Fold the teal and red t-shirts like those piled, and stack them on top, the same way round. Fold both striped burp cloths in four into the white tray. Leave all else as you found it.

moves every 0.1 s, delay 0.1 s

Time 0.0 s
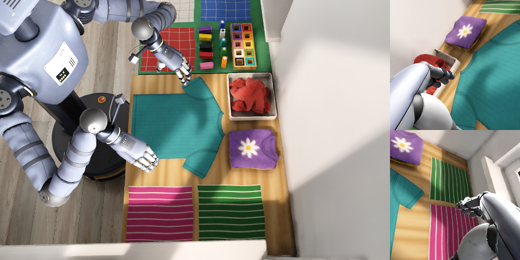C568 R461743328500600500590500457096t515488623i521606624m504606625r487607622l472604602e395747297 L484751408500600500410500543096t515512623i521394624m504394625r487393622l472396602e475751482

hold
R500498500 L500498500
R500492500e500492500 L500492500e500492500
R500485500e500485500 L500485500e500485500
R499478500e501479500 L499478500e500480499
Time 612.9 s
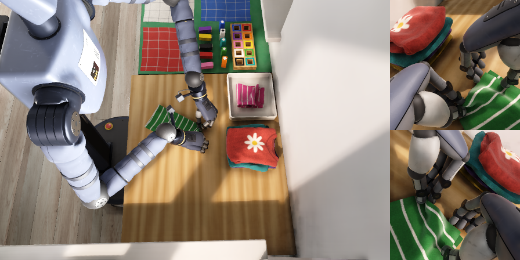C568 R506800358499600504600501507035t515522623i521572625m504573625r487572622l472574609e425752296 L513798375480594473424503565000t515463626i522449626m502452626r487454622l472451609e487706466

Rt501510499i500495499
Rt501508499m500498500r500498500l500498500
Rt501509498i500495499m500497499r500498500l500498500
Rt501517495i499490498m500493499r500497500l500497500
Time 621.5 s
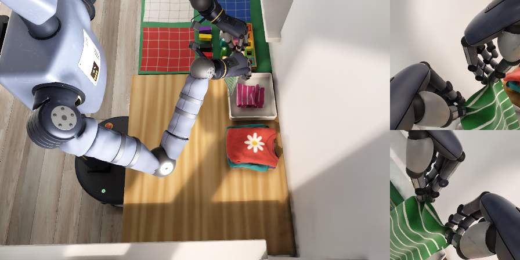C568 R545731401527595515582469548000t519545621i525559626m504556625r487550622l473552609e480730318 L545729421526593475412533534000t515462626i522449626m502452626r487454622l472451609e465671504

R517499503500498499500 L516499503500498499500e507497494
R511500502 L510500502
hold
hold
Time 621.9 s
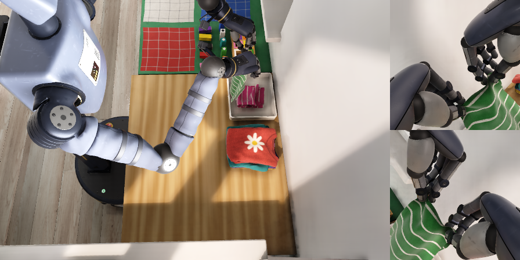C568 R552731403528595515581468550000t519545621i525559626m504556625r487550622l473552609e483727319 L552729422527593476411534532000t515462626i522449626m503452626r487454622l472451609e468670501

hold
hold
hold
hold
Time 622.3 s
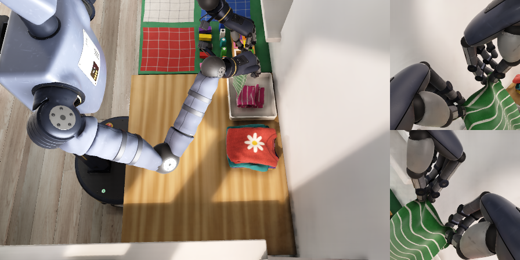C568 R552731403528595515581468550000t519545621i525559626m504556625r487550622l473552609e483727319 L552729422527593476411534532000t515462626i522449626m503452626r487454622l472451609e468670501

hold
hold
hold
hold
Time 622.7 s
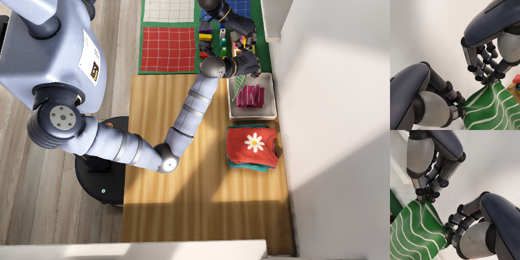C568 R552731403528595515581468550000t519545621i525559626m504556625r487550622l473552609e483727319 L552729422527593476411534532000t515462626i522449626m503452626r487454622l472451609e468670501

hold
hold
hold
hold
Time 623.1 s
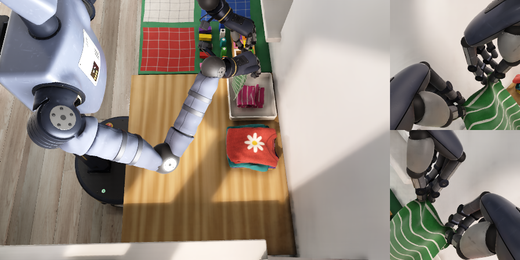C568 R552731403528595515581468550000t519545621i525559626m504556625r487550622l473552609e483727319 L552729422527593476411534532000t515462626i522449626m503452626r487454622l472451609e468670501

hold
hold
hold
hold
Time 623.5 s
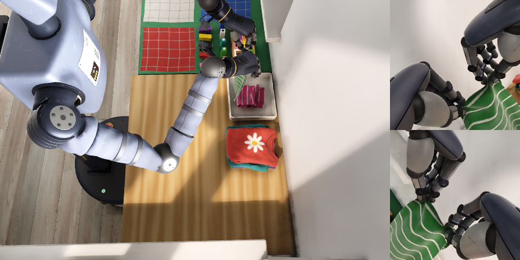C568 R552731403528595515581468550000t519545621i525559626m504556625r487550622l473552609e483727319 L552729422527593476411534532000t515462626i522449626m503452626r487454622l472451609e468670501

hold
hold
hold
hold
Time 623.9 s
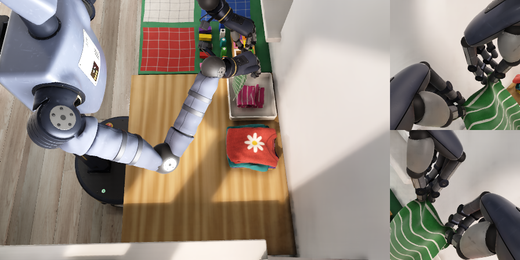C568 R552731403528595515581468550000t519545621i525559626m504556625r487550622l473552609e483727319 L552729422527593476411534532000t515462626i522449626m503452626r487454622l472451609e468670501

hold
hold
hold
hold
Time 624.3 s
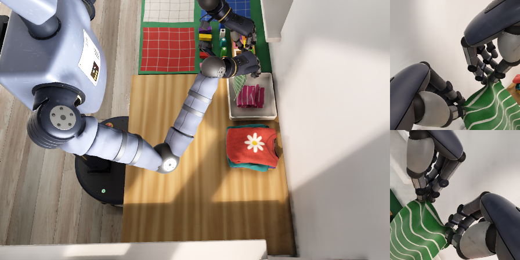C568 R552731403528595515581468550000t519545621i525559626m504556625r487550622l473552609e483727319 L552729422527593476411534532000t515462626i522449626m503452626r487454622l472451609e468670501

hold
hold
hold
hold
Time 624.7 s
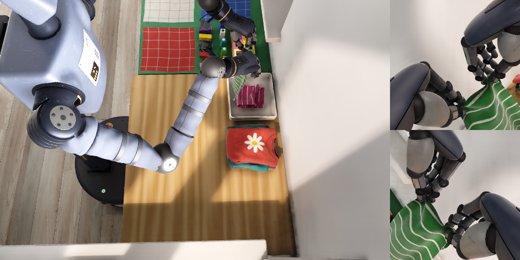C568 R552731403528595515581468550000t519545621i525559626m504556625r487550622l473552609e483727319 L552729422527593476411534532000t515462626i522449626m503452626r487454622l472451609e468670501

hold
R496505500 L496505500
R493510499500500499500 L493510500500500499500
R494512499 L494511500
R496511500500500499500 L497511500500500499500
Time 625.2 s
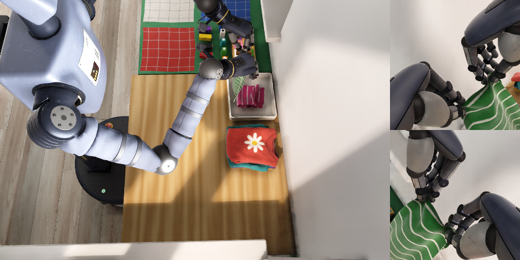C568 R550734402529595515580468550000t519545621i525559626m504556625r487550622l473552609e481729319 L550732422528593476412535532000t515462626i522449626m503452626r487454622l472451609e467672502

R500510500 L500511500500500499500
R502511500500500499500 L502511500
R505510500 L504509500500500499500
R506509500501500498500 L506508500500500498500
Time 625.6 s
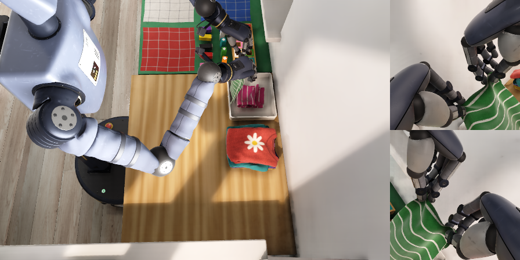C568 R551739402530594515580467550000t519545621i525559626m504556625r487550622l473552609e479731318 L550737422529593476412536532000t515462626i522449626m503452626r487454622l472451609e467676502

R508506500 L508507500500500497500
R510506500500500498500 L510507500
R512504500500500497500 L513505500500500497500
R514505500500500496500 L514504500500500496500
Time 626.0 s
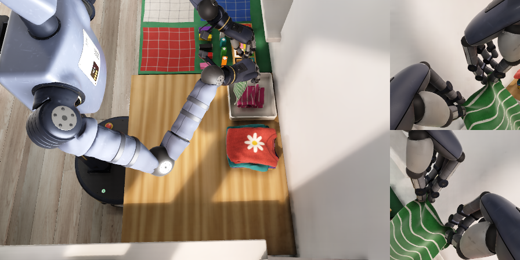C568 R555741403533593516579464550000t519545621i525559626m504556625r487550622l473552609e479732318 L554740422532592476413538532000t515462626i522449626m503452626r487454622l472451609e468680501

R514504500500500496500 L514505500500500496500
R513505501500500497500 L514505501500500497500
R513505500500500497500 L512506501500499497500
R512505500500500497500 L512505500500499497500e505507494
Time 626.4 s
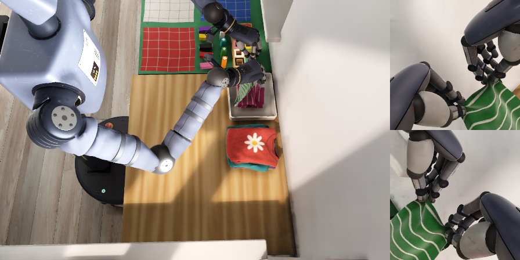C568 R561743403537592516577460550000t519546621i525559626m504556625r487550622l473552609e479731320 L560742423536590476415543532000t515462626i522449626m503452626r487454622l472451609e470684499

R511506500500500497500 L511506500500500497500
R511506500500500497500 L511505500500500497500
R510507500500500497500 L510507500500500498500
R510507500 L511507500500500498500
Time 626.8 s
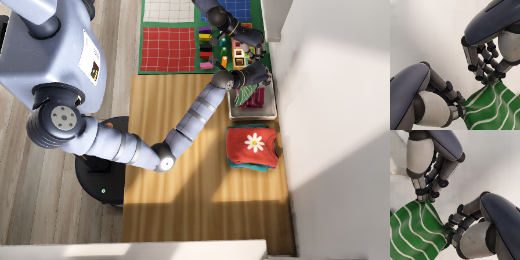C568 R566746403541590516575457550000t519546621i525559626m504556625r487550622l473552609e480731321 L565744423540589476417546531000t515462626i522449626m503452626r487454622l472451609e472687497

R510507500500500498500 L511508501500500498500
R510506500500500498500 L509507501500500498500
L505504500
R501501500501500499500
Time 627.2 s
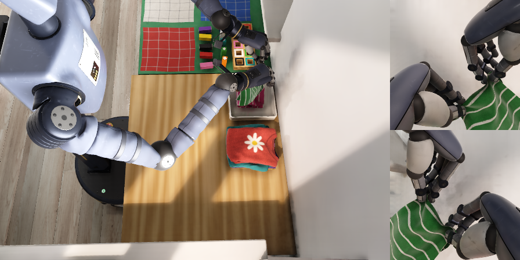C568 R570749403543589516574455550000t519546621i525559626m504556625r487550622l473552609e480730323 L570748423542588476418548532000t515462626i522449626m503452626r487454622l472451609e474691494

hold
hold
hold
hold
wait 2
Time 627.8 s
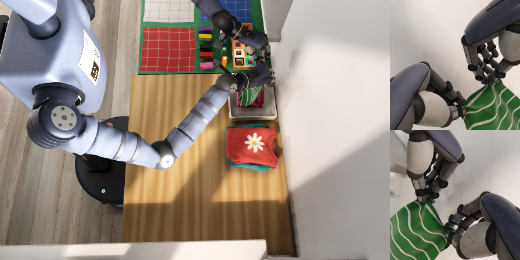C568 R570749403544588516574454549000t519546621i525559626m504556625r487550622l473552609e480731323 L570748423542587476418548532000t515462626i522449626m503452626r487454622l472451609e474692494

R499499502 L499498502
R498498505 L498496505
R497498507 L497495507
R497498507 L497496507
R497499507e503498502 L497497506
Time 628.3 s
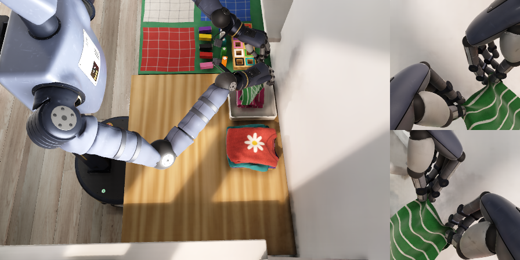C568 R570748405544588516574454549000t519546621i525559626m504556625r487550622l473552609e480731324 L569746425542587476418548532000t515462626i522449626m503452626r487454622l472451609e473691495

R498499506e503498502 L498498506
R498500505 L498498506
R498500506 L498499506
R498501507 L497500507
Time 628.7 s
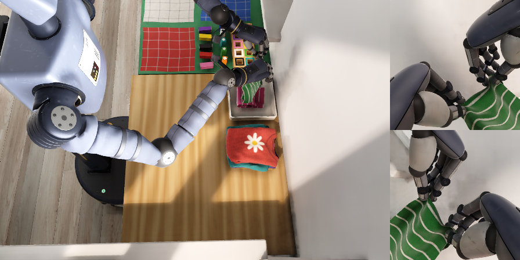C568 R569748408544588516574454549000t519546621i525559626m504556625r487550622l473552609e480730325 L568745427542587476418548532000t515462626i522449626m503452626r487454622l472451609e471690497

R498500507 L498500507
R498501506 L498500507
R498502505 L499501506
R499501503 L499501503
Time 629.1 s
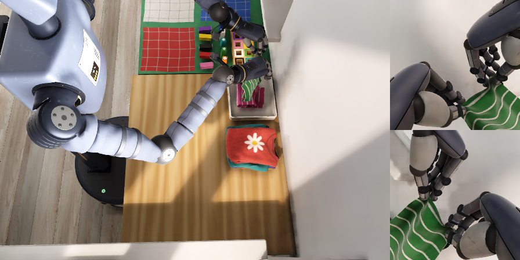C568 R568748411544588516574454549000t519546621i525559626m504556625r487550622l473552609e480731328 L567745430542587476418548532000t515462626i522449626m503452626r487454622l472451609e469689499

hold
R500500500
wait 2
R497501500 L497502500
R495503499 L495504500
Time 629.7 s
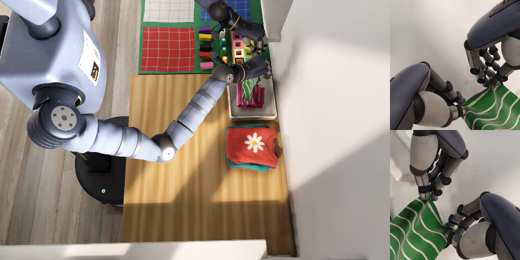C568 R568749412544588516574454549000t519546621i525559626m504556625r487550622l473552609e480731329 L567746431542587476418548532000t515462626i522449626m503452626r487454622l472451609e469689499

R494504499 L494506499
R495504499 L496506499
R497505499 L497507499
R499505499 L498506499
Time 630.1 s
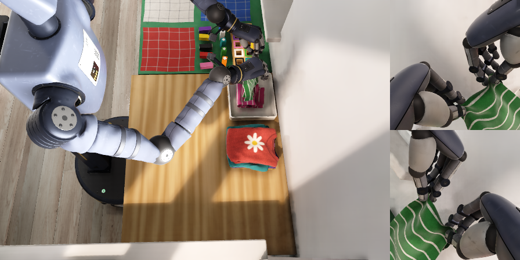C568 R565751411544588516574454549000t519546621i525559626m504556625r487550622l473552609e478732328 L565748431542587476418548532000t515462626i522449626m503452626r487454622l472451609e467692500

R500506498 L500506499500500499500
R500506498 L501507499
R501506499 L501507499
R503506499500500499500 L502507499
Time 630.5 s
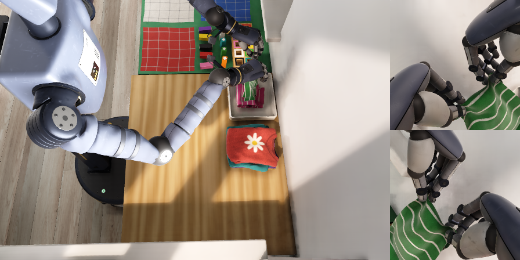C568 R565753411544588516574454549000t519546621i525559626m504556625r487550622l473552609e478733328 L565751431543587476419549532000t515462626i522449626m503452626r487454622l472451609e467695499

R504507499 L504507499500500499500
R504507498500500499500 L504507499
R503504499 L503504499500500499500
hold
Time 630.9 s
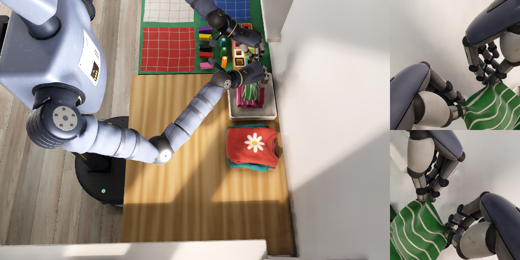C568 R567756410545588516573453549000t519546621i525559626m504556625r487550622l473552609e477734328 L567754430544587476419550532000t515462626i522449626m503452626r487454622l472451609e467698498

L500500500
hold
hold
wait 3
R499491499500500501500 L499490499500500501500
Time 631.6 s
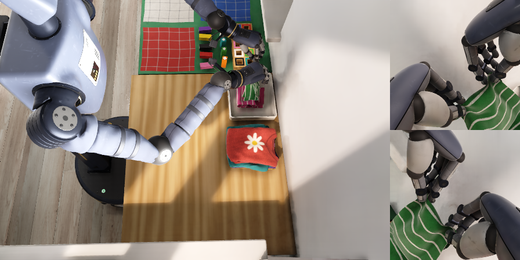C568 R567756410545588516573453549000t519546621i525559626m504556625r487550622l473552609e477734328 L567754430544587476419550532000t515462626i522449626m503452626r487454622l472451609e467699497

R499483499500500503500 L499482499500500503500e507474503
R498479498500499503500 L498479498500500504500
R497482497500499503500 L497481498500500504500
R496483497500500503500 L495483497501500503500
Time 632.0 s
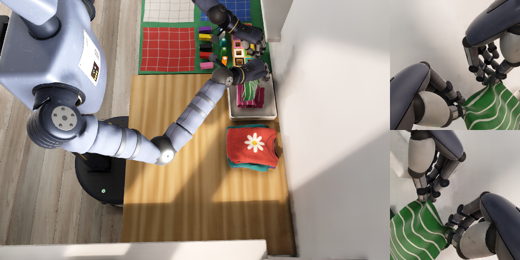C568 R566750410542589516575456550000t519546621i525559626m504556625r487550622l473552609e479732327 L566748430541588476417547531000t515462626i522449626m503452626r487454622l472451609e469691498

R494484497499500503500 L494485497501500502500
R491485496499500503500 L491486496500500503500
R490486495500500503500 L490486495
R489488494 L489487494500500502500
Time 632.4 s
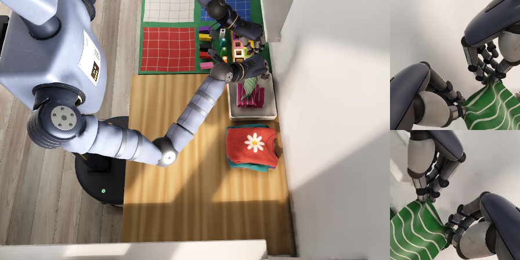C568 R563743408538591516577460550000t519546621i525559626m504556625r487550622l473552609e481730325 L563741428537590477416543531000t515462626i522449626m503452626r487454622l472451609e470683499

R489489493500500502500 L488490494500500503500
R488491493500500503500 L488490492500500503500
R488491492500500503500 L488491492500500503500
R487492490500500503500e500498488 L487492491
